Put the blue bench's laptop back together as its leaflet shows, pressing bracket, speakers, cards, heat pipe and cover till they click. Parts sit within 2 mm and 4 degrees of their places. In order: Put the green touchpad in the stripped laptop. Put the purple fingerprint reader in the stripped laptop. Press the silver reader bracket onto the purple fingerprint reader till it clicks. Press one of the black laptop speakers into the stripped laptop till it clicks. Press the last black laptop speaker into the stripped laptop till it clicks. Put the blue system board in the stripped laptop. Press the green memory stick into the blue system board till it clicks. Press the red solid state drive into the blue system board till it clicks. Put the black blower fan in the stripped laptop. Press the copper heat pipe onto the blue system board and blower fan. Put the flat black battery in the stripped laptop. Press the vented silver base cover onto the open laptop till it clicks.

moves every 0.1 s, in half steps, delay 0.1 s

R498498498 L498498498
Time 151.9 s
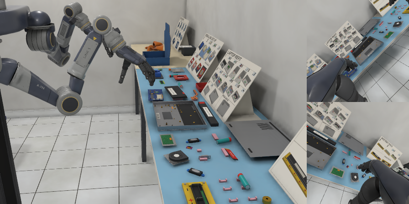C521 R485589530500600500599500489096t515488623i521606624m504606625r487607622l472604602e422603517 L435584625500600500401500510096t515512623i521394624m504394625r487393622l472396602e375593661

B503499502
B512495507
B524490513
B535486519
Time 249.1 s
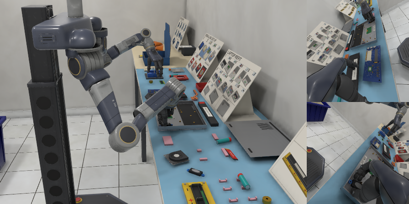C521 R512651570500600502477498597025t515527625i524566625m507566625r491540566l479539560e475628490 L502628700500600500442500582096t515509624i523397625m507397625r490459566l478461559e427605693

hold
Rt501501499
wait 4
R498500498502498500500t500503501i500495500m500495500
hold
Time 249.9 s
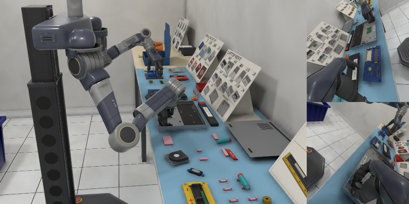C521 R512652569500600502476498597022t515528624i524565625m507565625r491540566l479539560e475628490 L502628700500600500442500582096t515509624i523397625m507397625r490459566l478461559e427605693

R500500498500498500500t500504500i500495500m500495500
Ri500495500m500495500
Ri500499499m500499499
Rt500508498i499497498m499497498r500500498l500500498
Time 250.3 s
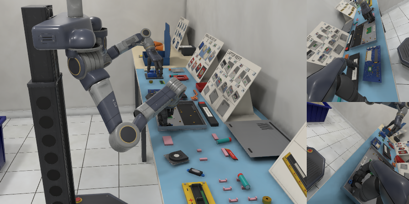C521 R512651569500600502475498597017t515529625i524561626m507561626r491540566l479539560e475627490 L502628700500600500442500582096t515509624i523397625m507397625r490459566l478461559e427605693

Rt500508498i499498499r500500497
Rl501500497
R498500500r500500497
R498494500i500497499r500500497l501501498
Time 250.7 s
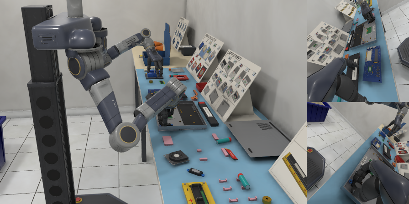C521 R512652569500600502475498597017t515530624i523561625m506561625r491540563l479539557e475627490 L502628700500600500442500582096t515509624i523397625m507397625r490459566l478461559e427605693

R498490498l500500498
R498486498
R498486498r499501498l500501498
R498492498
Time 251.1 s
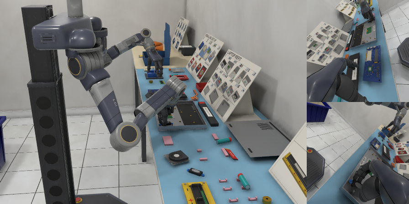C521 R512649570500600502475498597017t515530624i524561625m506561625r491540561l479539555e476627490 L502628700500600500442500582096t515509624i523397625m507397625r490459566l478461559e427605693

hold
R498498498502504500500
R498498496502508500500
R498500496502512500500
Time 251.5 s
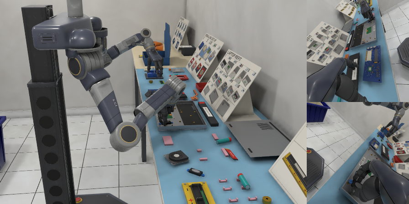C521 R512649569500600503478497598017t515530624i524561625m506561625r490541559l479541554e475627490 L502628700500600500442500582096t515509624i523397625m507397625r490459566l478461559e427605693

R500500496502514498500
R500500496504514498500
R498500494504514500500
R498498494502512500500
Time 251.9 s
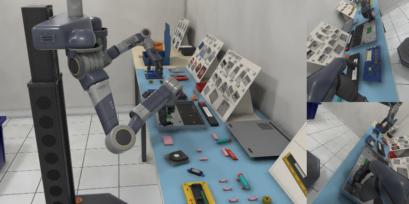C521 R512649569501600505489495599017t515530624i524561625m506561625r490541559l479541554e470630490 L502628700500600500442500582096t515509624i523397625m507397625r490459566l478461559e427605693

R498498496502508498500
R498500498502504498500
hold
hold
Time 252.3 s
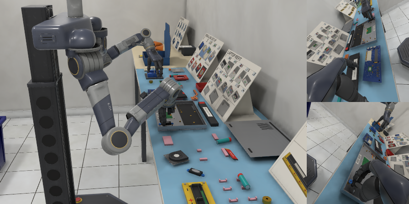C521 R512649569502600506493494600017t515530624i524561625m506561625r490541559l479541554e468631490 L502628700500600500442500582096t515509624i523397625m507397625r490459566l478461559e427605693

R498500496
R498502496500502500500
hold
hold
R500502498
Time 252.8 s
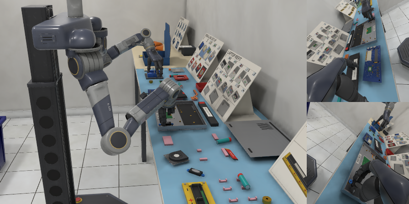C521 R512649568502600506494494600017t515530624i524561625m506561625r490541559l479541554e467631490 L502628700500600500442500582096t515509624i523397625m507397625r490459566l478461559e427605693

R500506498
R498506498
R498504498t499507498m501498499r500501499
R498502498
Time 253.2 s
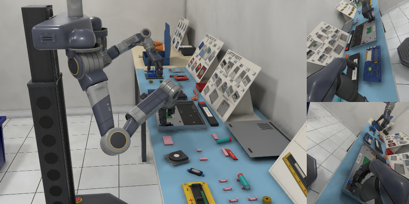C521 R512650568502600506494494600016t515530624i524561625m506562625r490541559l479541554e467632490 L502628700500600500442500582096t515509624i523397625m507397625r490459566l478461559e427605693

hold
hold
R498502498
R498504498
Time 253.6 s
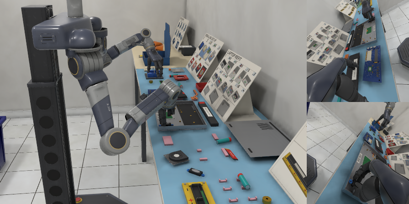C521 R512651568502600506494494600016t515531624i524562625m507562625r490541559l479541553e466632491 L502628700500600500442500582096t515509624i523397625m507397625r490459566l478461559e427605693

Rt500505499i499496499m499497499
hold
hold
Rt500503500i500498500m500498500
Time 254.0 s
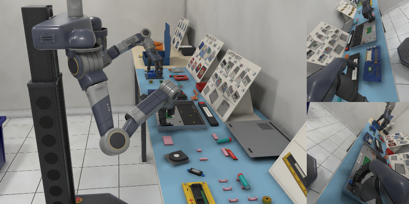C521 R512651569502600506494495600016t515531624i523562625m506562625r490541559l479541553e466632491 L502628700500600500442500582096t515509624i523397625m507397625r490459566l478461559e427605693

R498498498t500501500i501500500m501500500
Rt500498500i500502500m501502500e506496496
hold
R500500498
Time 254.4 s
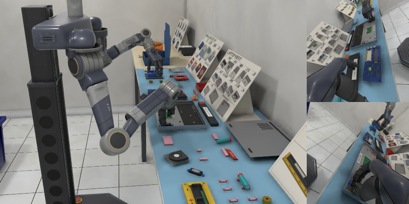C521 R512651569502600505494495600018t515530624i524563626m507564625r490541559l479541553e467632490 L502629700500600500442500582096t515509624i523397625m507397625r490459566l478461559e427605693

Rt500498500i500501500
hold
R498500498t500497500
hold
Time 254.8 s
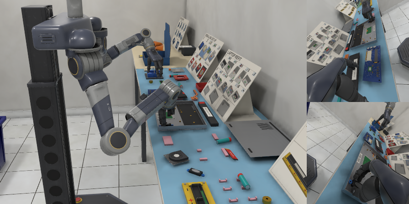C521 R512651569502600506494495600019t515530624i524564626m507564625r490541559l479541553e467632490 L502628700500600500442500582096t515509624i523397625m507397625r490459566l478461559e427605693

R498494498
R500488498
R502484498500500500500
R506484498498500500500i500501500m500501500r500500501l500500501
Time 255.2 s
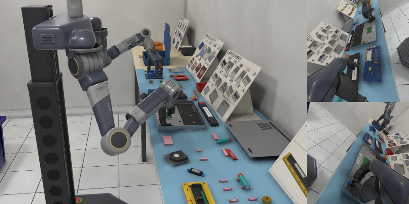C521 R512650569502600506494495600022t515528624i524565626m507564625r490541559l479541553e468631490 L502628700500600500442500582096t515509624i523397625m507397625r490459566l478461559e427605693

R520486499496500502500t500501500m499501500r500499503l500499502
R532488500494498502500r500498503l500498503
R532490498494498502500r500498503l501498503
R524490499494500502500r500499503l501499503
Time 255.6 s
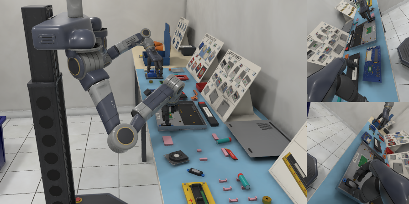C521 R518646569501600502493498600022t515528624i524565626m506565625r490540562l478539556e477626490 L502628700500600500442500582096t515509624i523397625m507397625r490459566l478461559e427605693

R512494497
Rr500500502
Rl500500501
Rr500501501
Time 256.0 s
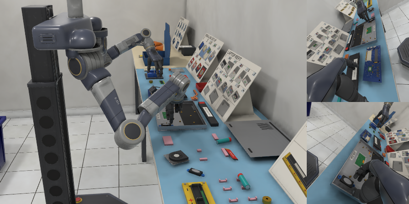C521 R520646568500600500493500600022t515528624i524565626m506565625r490539565l479539558e479625490 L502628700500600500442500582096t515509624i523397625m507397625r490459566l478461559e427605693

Rr500501501
Rt500495501i500506501m500497498
Rt500483503i498519503m499485486
Rt500473502i496529501m499479468
Rt500467498i493531497m500483457
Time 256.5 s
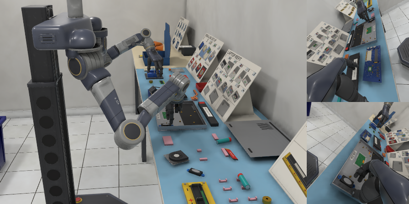C521 R520646568500600500493500600029t515522625i523573628m506559621r490540566l479539559e479625490 L502628700500600500442500582096t515509624i523397625m507397625r490459566l478461559e427605693

Rt500475496i494521495
hold
Ri498504499m501500495
Rm500501496
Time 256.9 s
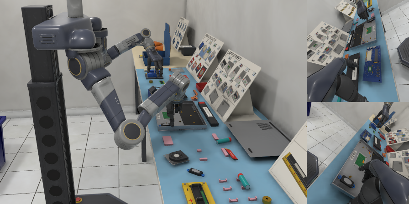C521 R520646568500600500493500600068t515489623i516602625m506542578r490540566l479539559e479625490 L502628700500600500442500582096t515509624i523397625m507397625r490459566l478461559e427605693

hold
Rm500501498
hold
hold
R494504500t500510502i499489502
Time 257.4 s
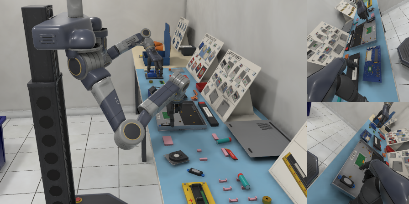C521 R520646568500600500493500600072t515488623i515606624m506544574r490540566l479539559e479625490 L502628700500600500442500582096t515509624i523397625m507397625r490459566l478461559e427605693

R488508501502498500500
R486510501504498500500i500491501
R486512499t500505500i500495500
R486512499502500500500i500495500
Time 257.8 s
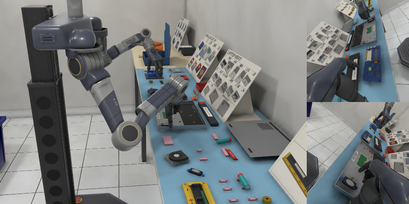C521 R518648569500600501492499600056t515498625i515593625m506544574r490540566l479539559e476627490 L502628700500600500442500582096t515509624i523397625m507397625r490459566l478461559e427605693

R486510501502500500500t500503499i500495497
Rt500504500i500495495
Rt500504498i500495492
R498500498t500506494i500496492
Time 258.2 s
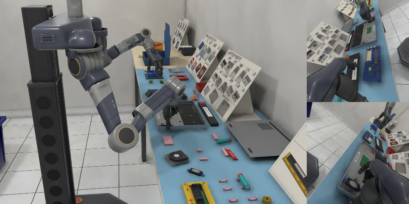C521 R516649569500600502492498600047t515503624i515586620m506544574r490540566l479539559e474628490 L502628700500600500442500582096t515509624i523397625m507397625r490459566l478461559e427605693

R498500498t500505493i500496493
Rt500504493i501496492
Rt500505491i501496493
Rt500505491i501496495
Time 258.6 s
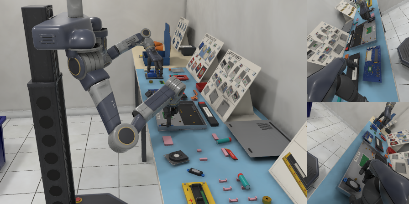C521 R516650569500600502492498600038t515509616i516580611m506544574r490540566l479539559e474628490 L502628700500600500442500582096t515509624i523397625m507397625r490459566l478461559e427605693

Rt501505493i501495498
Rt501505495i501495499
Rt501505497i501495500
Rt500505498i500495500
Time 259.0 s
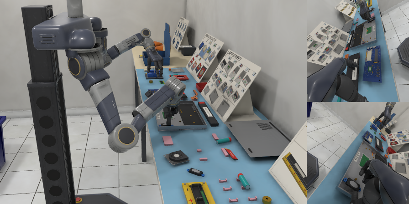C521 R516650569500600502492498600027t516517607i517574607m506544574r490540566l479539559e474628490 L502628700500600500442500582096t515509624i523397625m507397625r490459566l478461559e427605693

Rt500505500i500495501
Ri500495500
Rt501503500i501495500
Rt501502500i501495500
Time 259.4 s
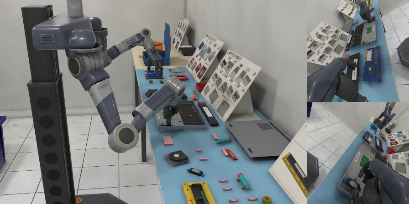C521 R516650569500600502492498600019t516522607i517567608m506544574r490540566l479539559e474628490 L502628700500600500442500582096t515509624i523397625m507397625r490459566l478461559e427605693

Rt501504500i501495500
Ri500495500
Rt500504500i500495500
Rt500504500i500495500
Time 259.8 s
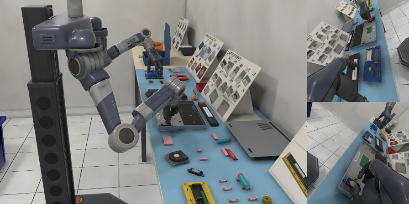C521 R516650569500600502492498600012t517526607i518562608m506544574r490540566l479539559e474628490 L502628700500600500442500582096t515509624i523397625m507397625r490459566l478461559e427605693

Rt501504500i501495500
Rt501504500i501495500
Rt500504500i500495500
Rt500504500i501495500
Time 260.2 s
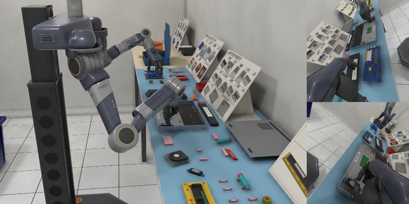C521 R516650569500600502492498600004t518531607i519556608m506544574r490540566l479539559e474628490 L502628700500600500442500582096t515509624i523397625m507397625r490459566l478461559e427605693

Rt500504500i501495500
Rt500504499
R498500498t500504499
R498510498t500504500
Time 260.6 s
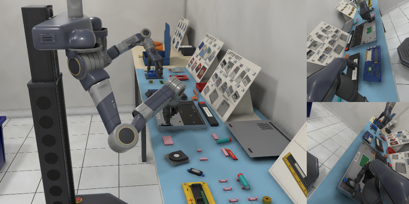C521 R516650569500600502492498600000t518536606i520551608m506544574r490540566l479539559e474628490 L502628700500600500442500582096t515509624i523397625m507397625r490459566l478461559e427605693

R498520498t500504500
R498520498t500504500
R500516498t500505500
R500508498t500501499i500498498
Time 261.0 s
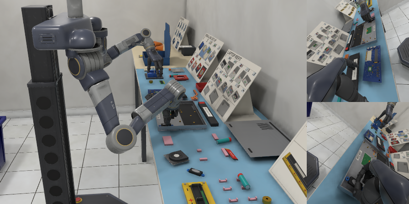C521 R516653569499600502492498600000t518539607i520551608m506544574r490540566l479539559e472630491 L502628700500600500442500582096t515509624i523397625m507397625r490459566l478461559e427605693

Rt500502498i500497498m500500497r500501498l500501498
R500492496r500500497l501500497
R500474496m500500497l501500497e512488491
R498452498m500500497r500500497l501500498e523480489
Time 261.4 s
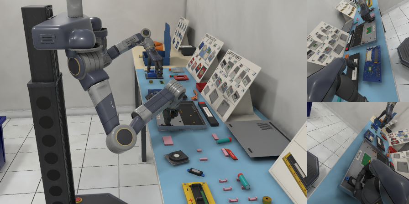C521 R516652569499600502492498600000t517539606i519551607m506544572r490540563l479539557e472630491 L502628700500600500442500582096t515509624i523397625m507397625r490459566l478461559e427605693

R496438498m500500497r500500497l500501498e532476490
R496446500m500500497e528480495
R498462498m500500497r500501498l500501499e520484497
R500480498502500500500l500501499e512492497
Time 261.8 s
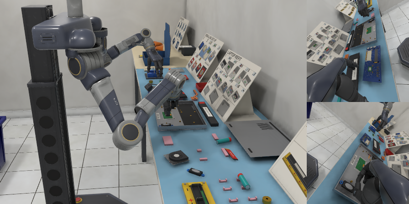C521 R516641569500600502493498600000t517539606i519551607m506544568r490540560l479540555e478625489 L502628700500600500442500582096t515509624i523397625m507397625r490459566l478461559e427605693

Re504498498
R498498498r499501499
hold
R498500496
R501500486500502500500t501499500i500502499m500500502r500500501l501499501
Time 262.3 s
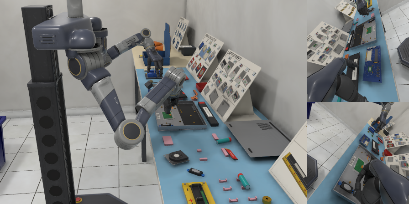C521 R516639569500600503493497600000t517539606i519551607m506544566r490542559l479541554e479624489 L502628700500600500442500582096t515509624i523397625m507397625r490459566l478461559e427605693

R507500470500506500500t500492500i499511500m500500505r500498503l500500503
R512500449500512500500t500488501i498515500r500498504l500499505
R517502429502516498500i498514501m500501504r500498504l500499504
R522502413502518498500t500493501m500500502r500500502l501499503
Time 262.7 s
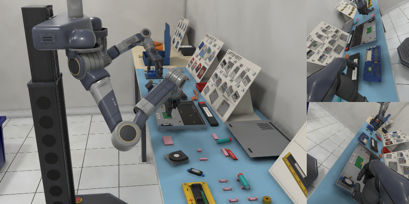C521 R518639563500600503498497600004t517533606i518560607m506544571r490540562l478540557e476625486 L502628700500600500442500582096t515509624i523397625m507397625r490459566l478461559e427605693

R523502405500518500500t500497500m500499503r500500502l500500501
R525502401500520500500l500500501e461498472
R525502401502522500500r500501502e463496474
R525502401502520500500
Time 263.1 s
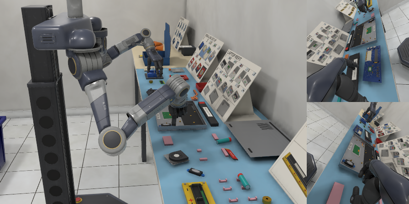C521 R523640543501600504512496599014t517526607i517568608m507543574r490540565l478539559e465627481 L502628700500600500442500582096t515509624i523397625m507397625r490459566l478461559e427605693

R525502401500520498500
R525502401500520498500
R525502401502520500500
R525502401502522500500e487484479
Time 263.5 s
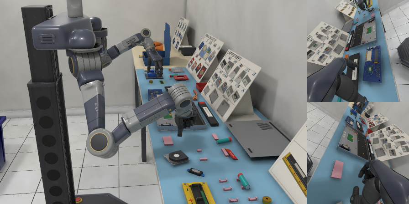C521 R529641521503600505528494596014t517526607i517568608m507543574r490540566l478539560e458626477 L502628700500600500442500582096t515509624i523397625m507397625r490459566l478461559e427605693

R525502403500522500500e491482476
R525500403500520500500e495482478
R525502403502520500500e499480480
R523502403502520498500e501480480
